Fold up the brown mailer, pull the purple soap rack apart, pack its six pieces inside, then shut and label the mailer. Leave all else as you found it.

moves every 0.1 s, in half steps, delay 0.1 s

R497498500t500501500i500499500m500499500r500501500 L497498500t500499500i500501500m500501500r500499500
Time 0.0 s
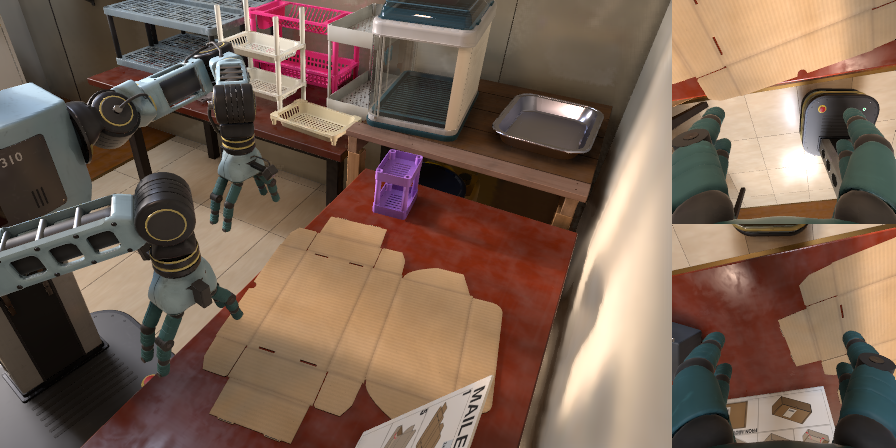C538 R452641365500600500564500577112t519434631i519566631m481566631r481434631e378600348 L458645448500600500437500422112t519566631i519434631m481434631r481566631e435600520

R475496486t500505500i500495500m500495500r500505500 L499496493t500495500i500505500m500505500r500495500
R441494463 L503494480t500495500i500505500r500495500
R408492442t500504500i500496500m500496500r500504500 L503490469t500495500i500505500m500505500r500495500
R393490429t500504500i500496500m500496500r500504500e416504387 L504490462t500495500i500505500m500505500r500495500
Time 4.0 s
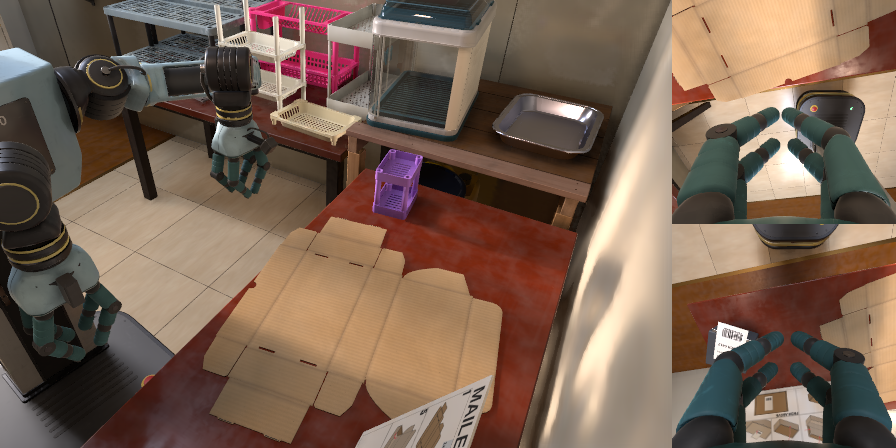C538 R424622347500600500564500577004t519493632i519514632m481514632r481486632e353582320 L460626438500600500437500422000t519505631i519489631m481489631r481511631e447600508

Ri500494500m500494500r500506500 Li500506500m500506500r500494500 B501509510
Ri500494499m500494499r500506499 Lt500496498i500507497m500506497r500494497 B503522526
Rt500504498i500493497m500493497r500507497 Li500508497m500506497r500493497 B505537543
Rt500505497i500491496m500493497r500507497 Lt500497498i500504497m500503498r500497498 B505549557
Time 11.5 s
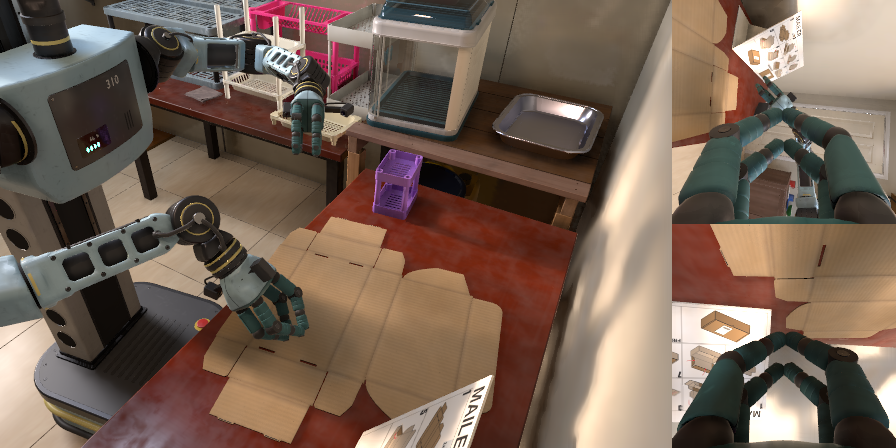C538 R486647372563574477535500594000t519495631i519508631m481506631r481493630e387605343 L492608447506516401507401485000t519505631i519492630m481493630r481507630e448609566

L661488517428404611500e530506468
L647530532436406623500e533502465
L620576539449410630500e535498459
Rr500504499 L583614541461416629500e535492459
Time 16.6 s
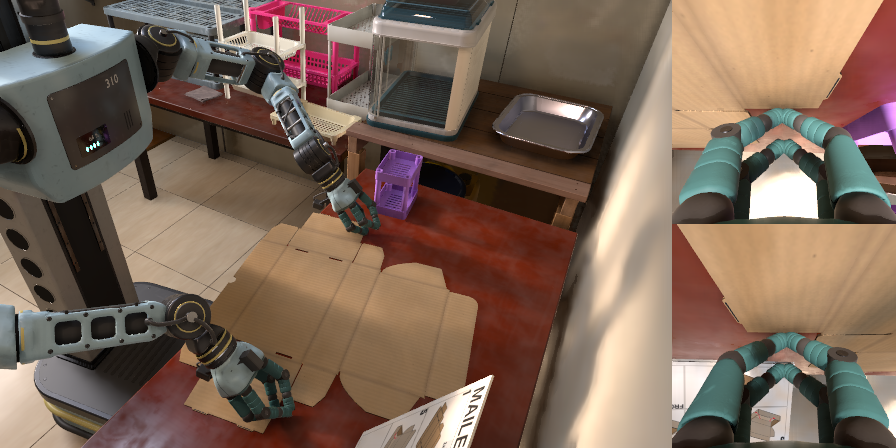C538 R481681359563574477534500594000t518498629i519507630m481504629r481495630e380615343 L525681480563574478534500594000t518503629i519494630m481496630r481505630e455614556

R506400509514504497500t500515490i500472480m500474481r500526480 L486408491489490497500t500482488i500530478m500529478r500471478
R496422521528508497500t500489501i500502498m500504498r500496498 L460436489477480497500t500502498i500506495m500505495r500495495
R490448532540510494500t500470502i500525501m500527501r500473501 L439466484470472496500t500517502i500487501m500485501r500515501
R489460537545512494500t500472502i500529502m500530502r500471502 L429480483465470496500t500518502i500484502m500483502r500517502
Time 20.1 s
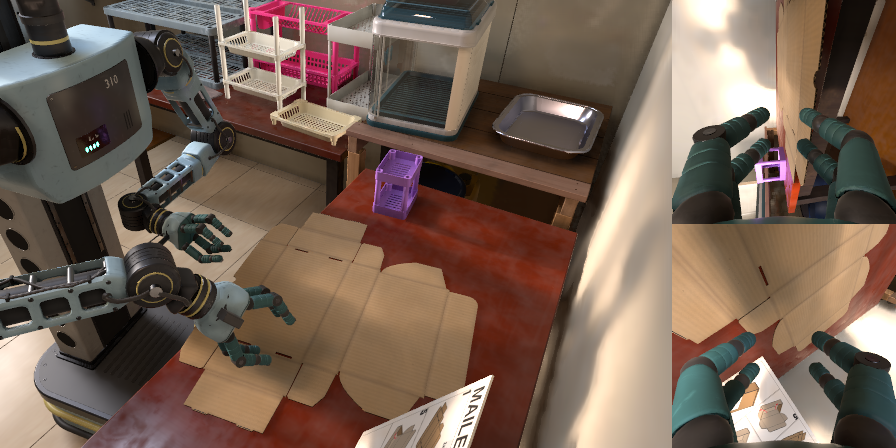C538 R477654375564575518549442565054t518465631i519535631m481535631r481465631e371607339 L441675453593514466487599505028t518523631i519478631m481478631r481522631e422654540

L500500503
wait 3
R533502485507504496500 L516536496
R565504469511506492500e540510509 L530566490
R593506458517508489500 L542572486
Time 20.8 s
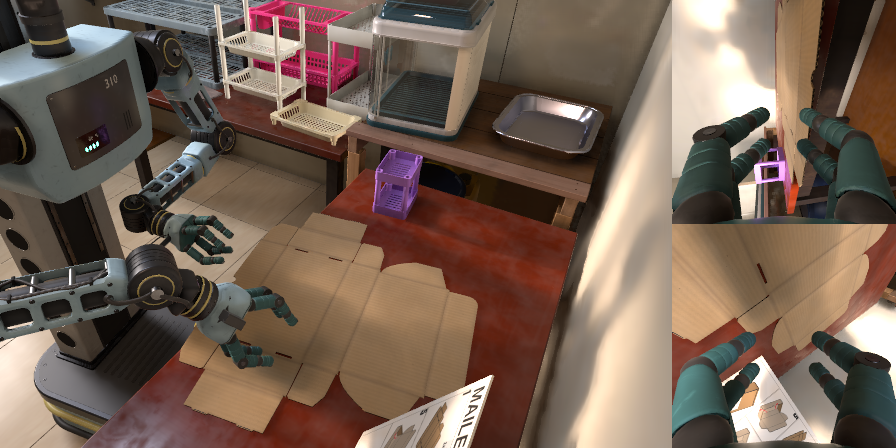C538 R480654374565574519549440564054t518465631i519535631m481535631r481465631e371607339 L442678453593514466487599504028t518523631i519478631m481478631r481522631e422654540

R602506452518508487500 L545550486
R602506452518510487500 L545524486
R601504451518510487500 L541508487t500495500i500505500m500505500r500495500
R601504451518510487500 L530502490
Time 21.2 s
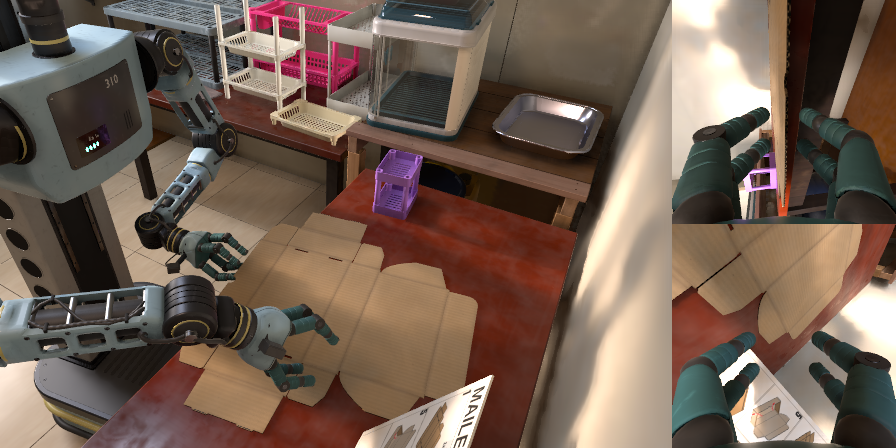C538 R499656365571566524548430553054t518465631i519535631m481535631r481465631e384611343 L451686450593514467487599504026t518521631i519479631m481479631r481521631e424655537

R595506454518508487500 Lt500495500i500505500m500505500r500495500
R567506468513506490500 Lt500495500i500505500m500505500r500495500
L499498501t500495500i500505500m500505500r500495500
R510500496 Lt500495500i500505500m500505500r500495500
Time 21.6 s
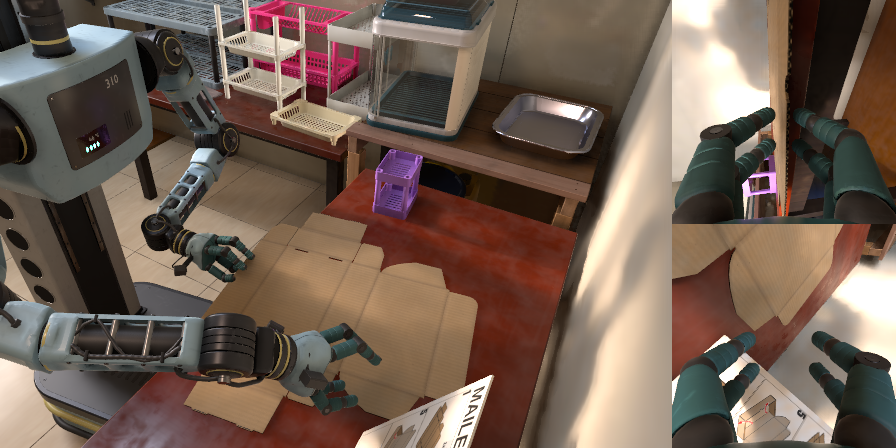C538 R511657359575560527545423546054t518465631i519535631m481535631r481465631e393615349 L453686449593514467487599504015t518515631i519485631m481484631r481516631e425654536

Lt500495500i500505500m500505500r500495500
Lt500495500i500505500m500505500r500495500
Lt500495500i500505500m500505500r500495500
Lt500495500i500505500m500505500r500495500
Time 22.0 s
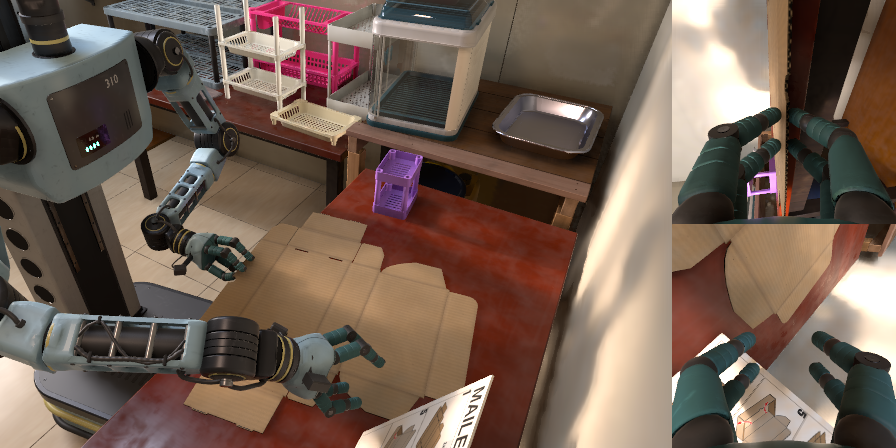C538 R512657359576560526545423545054t518465631i519535631m481535631r481465631e394616349 L453686449593514466487599505002t518509631i519491631m481491631r481509631e425654536

L496500501t500499500i500505500m500505500r500495500
L482500504t500489494i500518491m500517491r500483491
L469500506t500477486i500533476m500532477r500468477e494504497
L470498507t500470478i500541462m500541463r500459462
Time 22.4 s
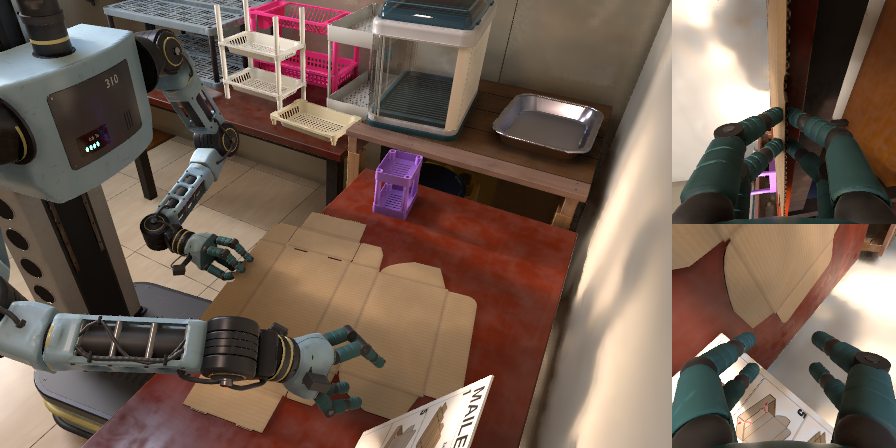C538 R512657359576560526545423545054t518465631i519535631m481535631r481465631e394616349 L452686449593514466487599505000t518507631i519493631m481493631r481507631e425654536

Lm500540465r500460464
Li500540464m500539465
hold
Lt500472480
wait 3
R500496503 L497500500
hold
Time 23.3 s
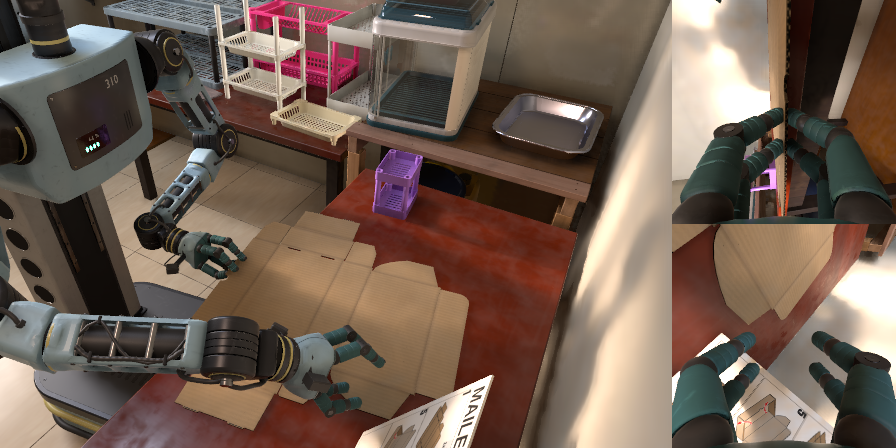C538 R512657359576560526545423545054t518465631i519535631m481535631r481465631e394616349 L449686450593514467487599504000t518506630i519494631m481494630r481506631e424655536

hold
R499498501
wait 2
R508534497 L499490501487500504500
R520568494 L500482503473500510500
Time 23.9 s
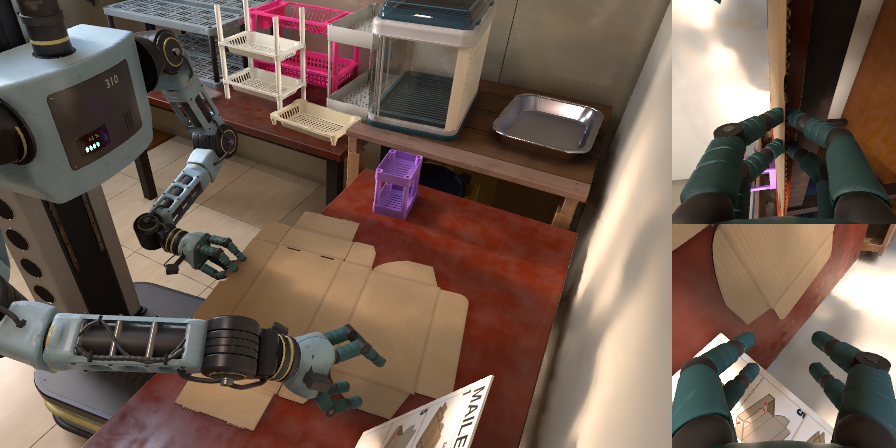C538 R512657359576560526545423545054t518465631i519535631m481535631r481465631e394616349 L449686450593514467487599504000t518506630i519494631m481494630r481506631e424655536

R528598492 L500478503463500514500
R530598490500500500500 L501478504460500514500
R520570494 L500484503470500510500i500538465
R510538499
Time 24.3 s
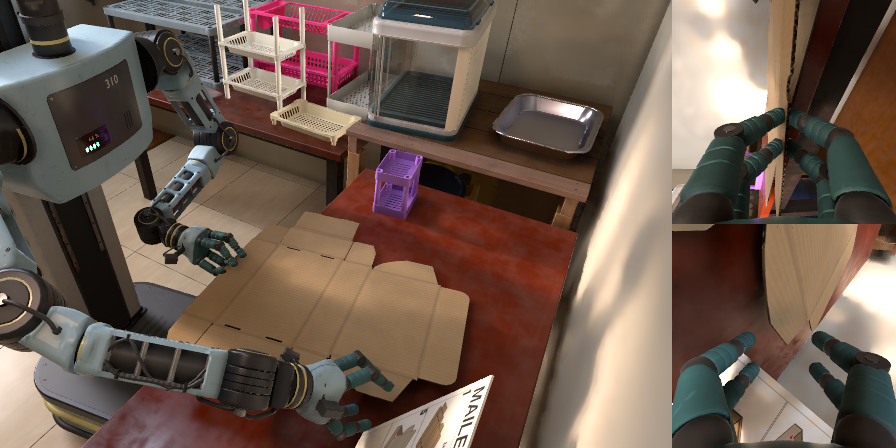C538 R517671357575560527545423545054t518465631i519535631m481535631r481466631e401621356 L449683450592514464480597486000t518507630i519495630m481493631r481506630e424654538

L499496501492500503500
Li500537467r500462466
hold
Rr500498500
R504500510
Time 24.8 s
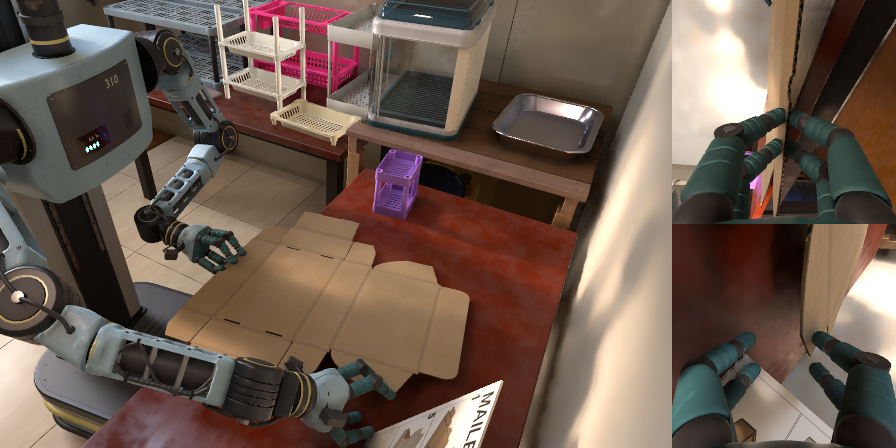C538 R518674357575560527545423545054t518465631i519535631m481535631r481466631e404623360 L449682450592513464479596481000t518508630i519496630m481493631r481505630e424654539

R511500525r500497500
R520500542
R525500551e523494517
R525500554
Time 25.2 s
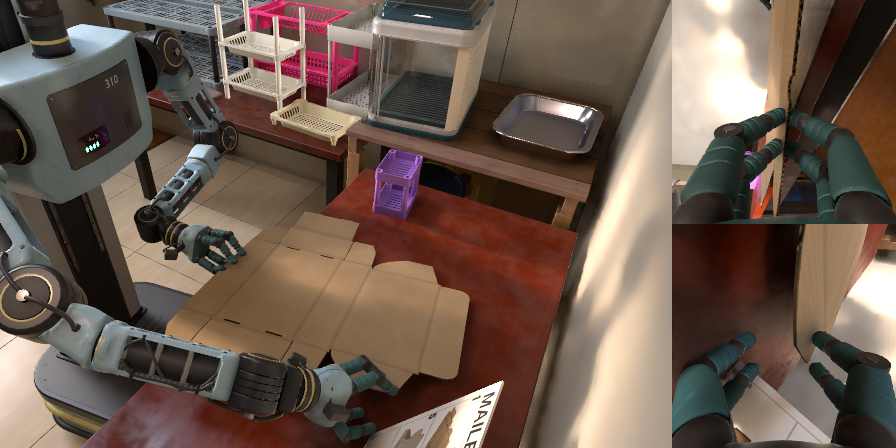C538 R519675360575560527545423545054t518465631i519535631m481535631r481464631e405623361 L449682450592513464479596482000t518508630i519496630m481493631r481505630e424654539

R524500552r500501500
R518500544500498500500 L500504500504500499500
R510500530499494499500 L500512500518500493500
R503498514496492499500 L499518499531500489500
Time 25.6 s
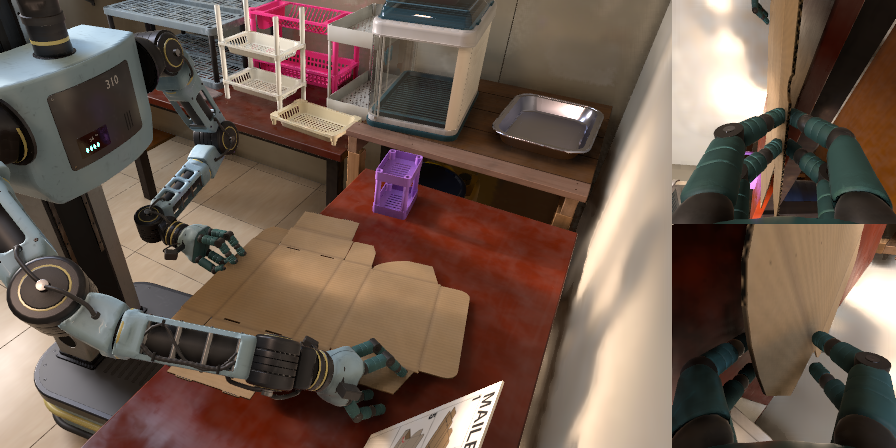C538 R524675369575560527545423545054t518465631i519535631m481535631r481464631e409623365 L449682450592513464479596483000t518508630i519496630m481493630r481505630e424654539

R499498507494490497500 L499522499538500487500
R497498503494490497500 L497518497533500490500t500484492i500522487m500524486r500477486e503502483
R496498504496490496500 Lt500501501i500501500m500499501r500499500e504500490
R497496503496492496500 Lt500503501i500499500m500497501r500501500
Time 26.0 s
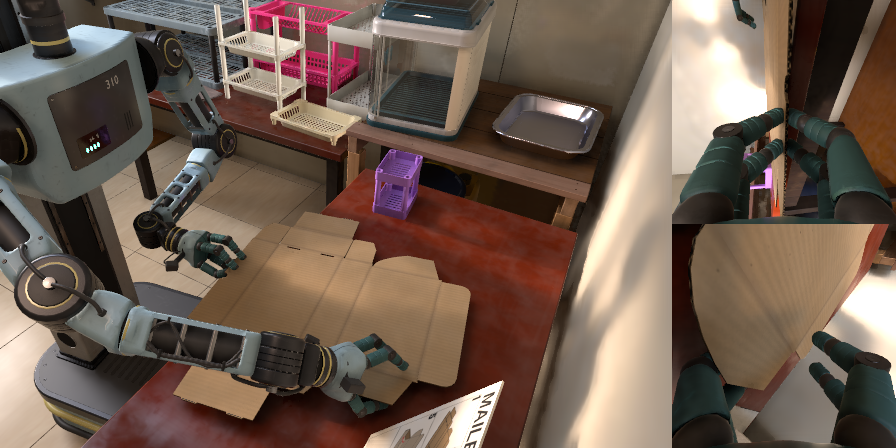C538 R524675370575560530541424550055t518465631i519535631m481535631r481465631e410623366 L449686450593514467486599502000t518507630i519494631m481494630r481507631e423655536

L499502501503502500500t500505500i500498499m500495500r500502499
Rt501500500 Lt500509500i500491499m500490500r500508499
Li500489499r500509499
L477498508i500491500
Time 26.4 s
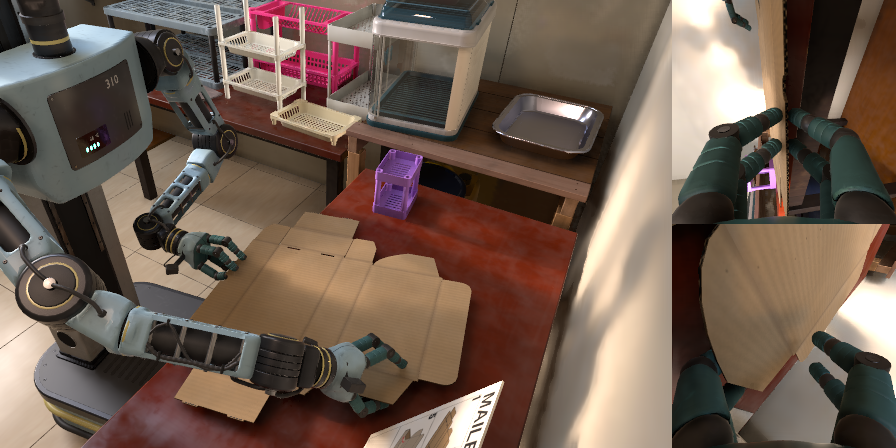C538 R524675370575559531538424552055t518465631i519535631m481535631r481465631e410623366 L449686450593514467487599505007t518513631i519490630m481489631r481511631e424655536

L442494521i500496500m500497500r500503500
L426468525i500499501
L443424520e487498518
Rt499501499 L482402504503498506500t500495500i500504500m500504500r500496500e506494511
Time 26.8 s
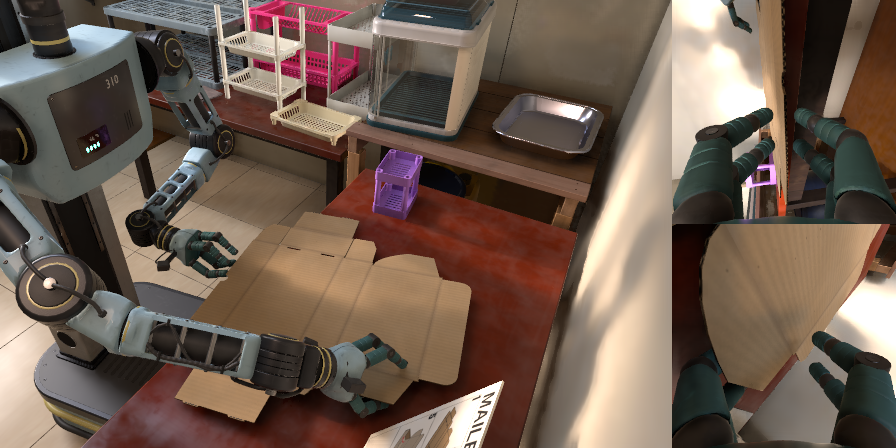C538 R524675370575559531538424552055t519465631i519535631m481535631r481465631e410623366 L440684453593515466486599505020t518518631i519482631m481482631r481518631e420655539

L517414486506498517500i500505500
L540444469511498528500t500495500i500505500m500504500
L552470459513500538500t500495500i500504500m500505500r500496500
L557482455515500544500t500495500i500504500
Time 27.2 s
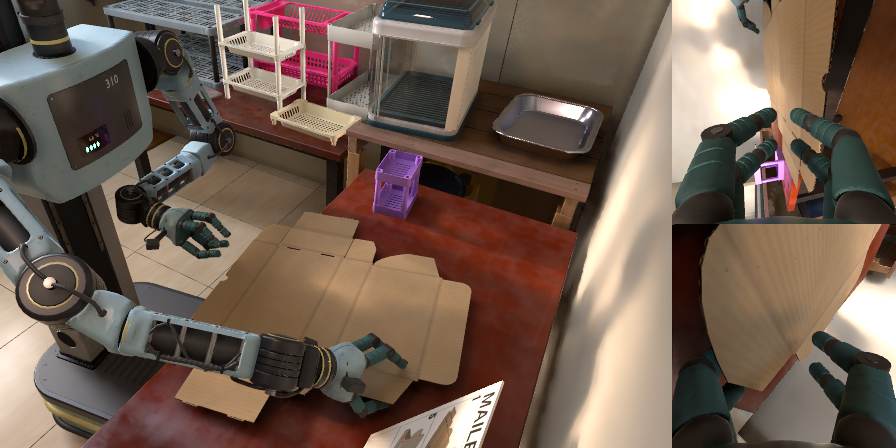C538 R524675370575559531538424552054t518466630i519535631m481535631r481465631e410623366 L442672451592524468478597508011t518513631i519486631m481486631r481515631e422655539

Rt500499501 L558488454515500547500t500495500i500505500m500504500r500496500
L560488452515500547500t500495500m500505500r500496500e527506445
L561488451515502547500t500496500i500505500r500496500e530504436
L564502454513502541500i500505500m500505500r500496500e530500442
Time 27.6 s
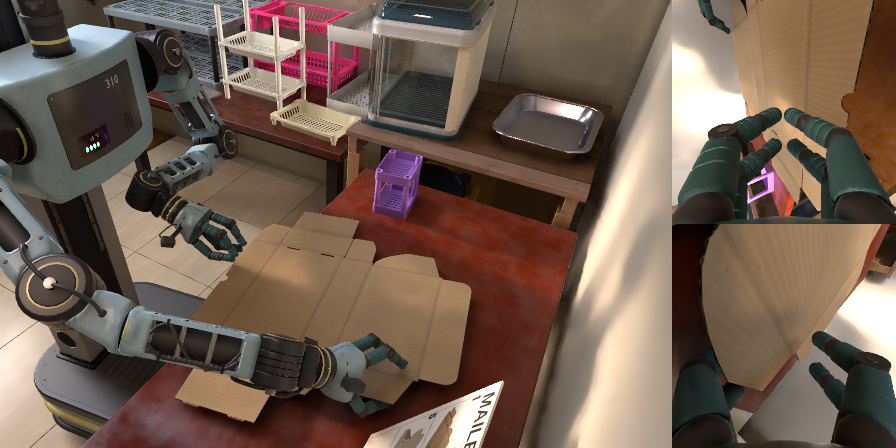C538 R524675370575559531539424552055t518465631i519535631m481535631r481465631e410623366 L451670443582549472454587516000t518507631i519491631m481491631r481510631e425656532

L572528456510502530500r500496501e527496456
Rt501500500 L571552466506500517500r500496500
R497498503 L559566478t500496498i500505497m500504498r500497498
L538566487t500495498i500507497m500506497r500495497
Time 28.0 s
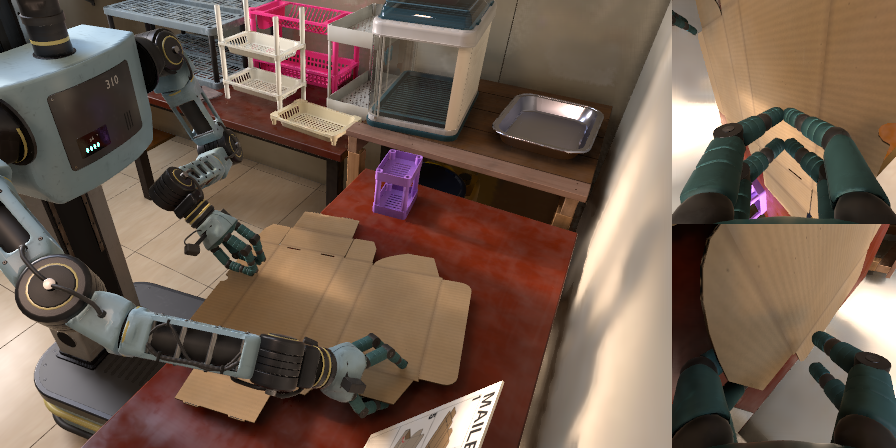C538 R524675370575559531539424552055t519464631i519535631m481535631r481465631e410623366 L464675435571567476437575522000t518506632i519493632m481494632r481507632e430655523

Rt500501500 L518562496499502501500
L506548500
hold
L500520503t500487493i500524487m500523488r500483491
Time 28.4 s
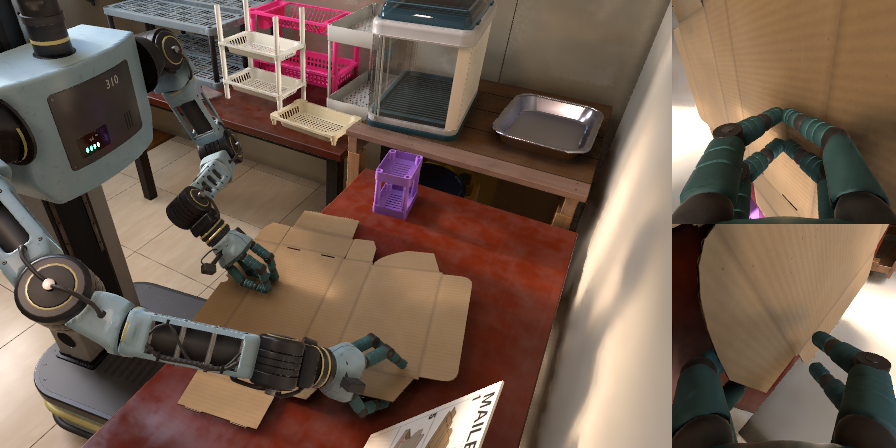C538 R524675371575559531538424552055t519465631i519535631m481535631r481465631e410623366 L468683434570567475437574522000t518503631i519492632m481493631r481505629e429656523

Lt501478485i500539471m500538472r500470478
Lt501473479i500545460m500544461r500464468
hold
Lt500475481r500467469
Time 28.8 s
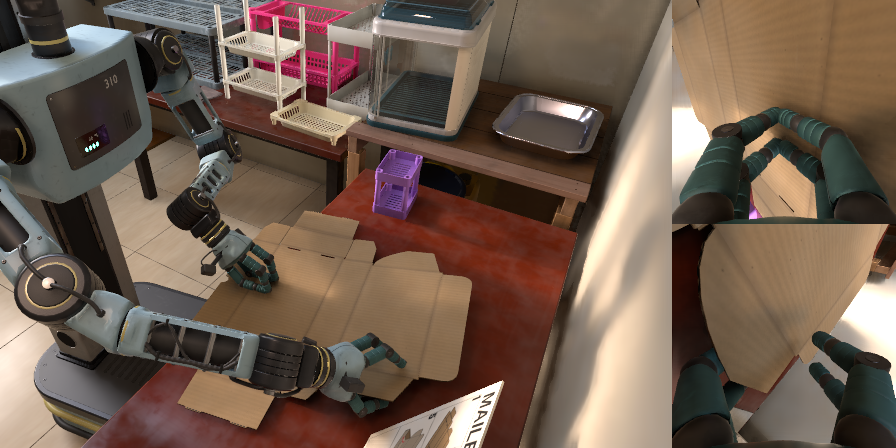C538 R524675371575559531538424552055t519465631i519535631m481535631r481465631e410623366 L468684434569568475436573523000t518499628i519491632m481492632r481500628e429656523

Rt499501499 Lr500467470
R499496501500498500500
R497478508494486497500
R493456516489474491500
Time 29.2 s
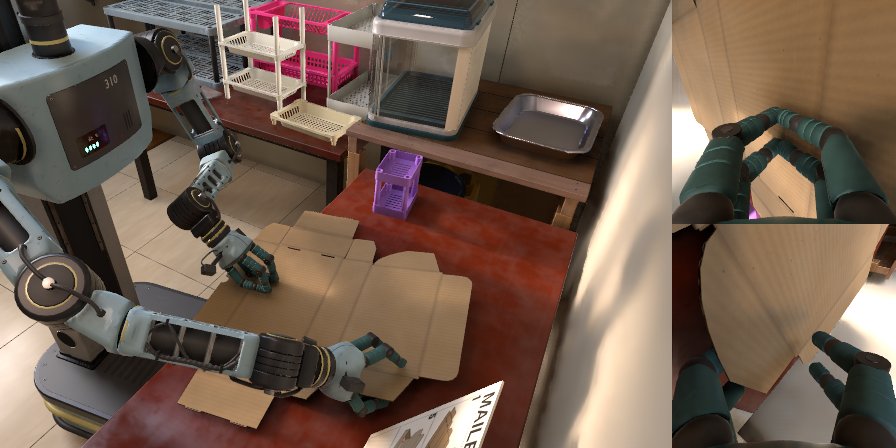C538 R524674371574559532537424554054t518465630i519535631m481535631r481465631e410623366 L468684434569568475436573523000t518499628i519491632m481492632r481500627e429656523

R487440521484464487500
R480434525483460483500t500501501 Lm500545460
R473434527482458482500
R469434528483458480500 Lr500469472
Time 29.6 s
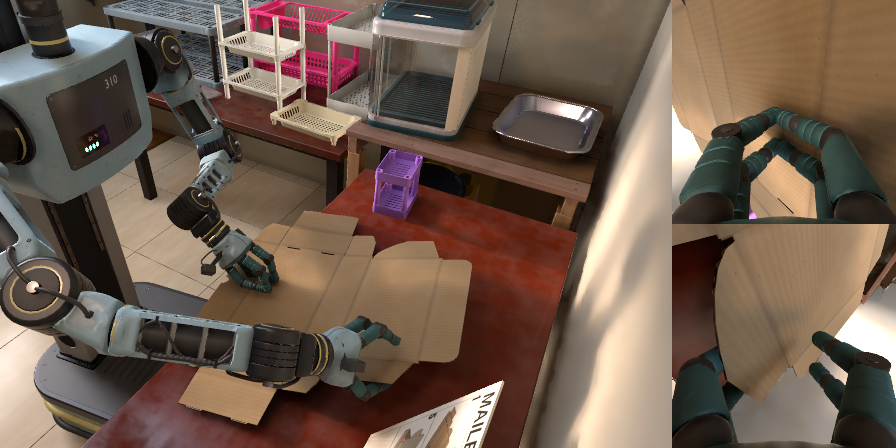C538 R521666374572556541521427565055t518465631i519535631m481535631r481465631e408622363 L468684434569568475436574522000t518498627i519491632m481492632r481499626e429656523

R465440527483458480500t501501500 Lt501477483
R460444528486458480500
R459450530486458477500 Lt501479486i500544464m500543464r500471476
R457452531487460476500e475496477 Lt500482489i500540470m500539470r500475481
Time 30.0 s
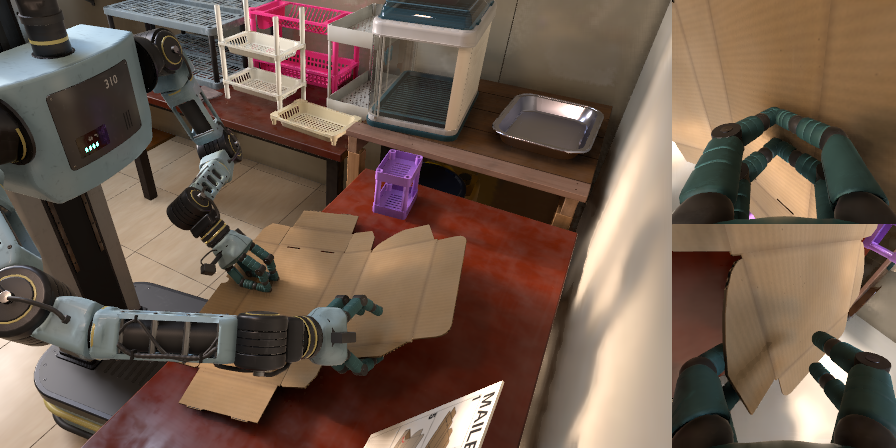C538 R515655380567552553492434574057t519463631i519535631m481535631r481465631e402621357 L468684434570567474437574522000t518498627i519491632m481492632r481498626e429656524

R453458532486462474500t500502500i500498500m500498500r500502500 Lt500485492i500536476m500535476r500479486
R449460534483464474500t500507499i500491499m500491499r500509499 L501514501t501489494i500531481m500530481r500484490
R443464534482466473500t500513498i500483497m500483497r500517497 Lt501491496i500528484m500527484r500487493
R436466532480466472500t500518497i500478495m500478495r500523495 Lt501491495i500530483m500528483r500486492
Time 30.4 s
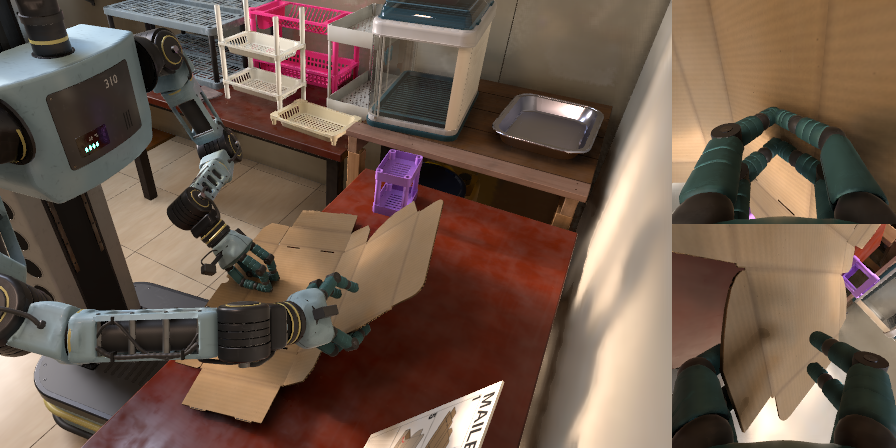C538 R507648384563548561470443576051t519463631i519530631m481530631r481468631e397621354 L468684434570567475437574522000t518498627i519490633m481491632r481499626e429655524

R422464532482468470500t500510499i500490498m500490498r500511498 Lt501490494i500531481m500530482r500485491
R407466534482468470500t500509499i500494499m500494499r500505500 Lt501489494i500533481m500531481r500484490
R395472534480468469500t500506500i500500501m500500501e412494463 Lt501489493i500534479m500532479r500483489
R387482534480470469500t500496501i500515503m500515503r500486503e407488466 Lt501488492i500535478m500533478r500482488
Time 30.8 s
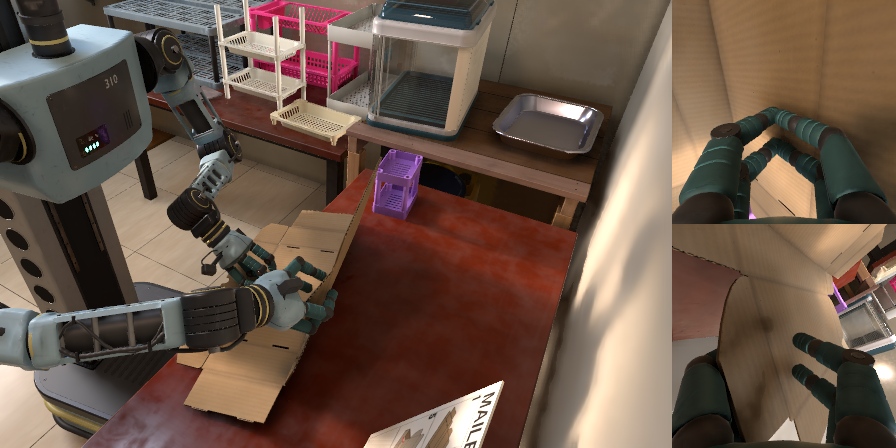C538 R494643389559545567447459575027t519473630i519516628m481516628r481483628e387622349 L468684434570567475437574522000t518497628i519489633m481491632r481499626e429656524

R381498536479472470500t500489501i500519503m500520503r500482502e398482469 Li500535477m500534477r500481487
R374510538477474469500t500489500m500518502e391476473 Lt500487491i500536476m500535476r500480486
R373528539475478469500t500494500i500509501m500509501e388466478 Lt500486491i500537475m500536475r500479485
R375542539475482469500e393456483 Lt500485490i500538474m500536474r500478484
